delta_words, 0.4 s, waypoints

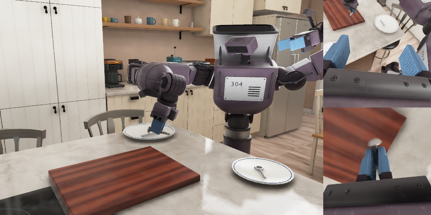R -17 281 888, -33 94 11, 34 1 94, 9. L 494 -13 1055, -95 30 1, 1 2 100, 94. Camera 405, 0 22 97, 100 0 0

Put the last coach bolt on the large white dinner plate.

R left 33 up 3 away 150 ccw 24 close 9 L right 0
